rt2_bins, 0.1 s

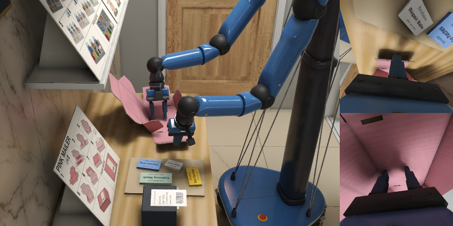R 585 20 19, -1 38 -93, -100 -3 0, 45. L 550 270 60, 11 -38 -92, 99 3 10, 0. Base. Camera 794 1629 1061, -13 -83 -53, -99 15 1

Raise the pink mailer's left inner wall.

0 128 128 128 128 128 128 133 128 128 124 128 128 128 255 128 128 128
